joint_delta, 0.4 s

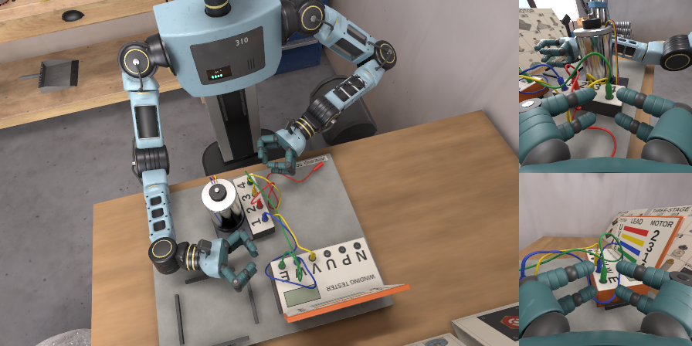R joints 38 15 -9 67 102 -67 9, 641 -92 120, 36 93 1, 93 -36 10, 23, tips 19 -20 109, 19 20 109, -19 20 109, -19 -19 109. L joints 26 54 -46 134 70 -26 71, 407 -8 108, 36 -90 -24, -93 -35 -9, 23, tips 19 20 109, 19 -19 109, -19 -20 109, -19 20 109. Torso joints 597. Base. Camera 818 -99 848, -47 9 -88, 31 95 -7

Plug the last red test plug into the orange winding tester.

R489545531532522462527499t500500500i500500500m500500500r500500500 L612529522512528256614499t500500500i500500500m500500500r500500500 B500500500
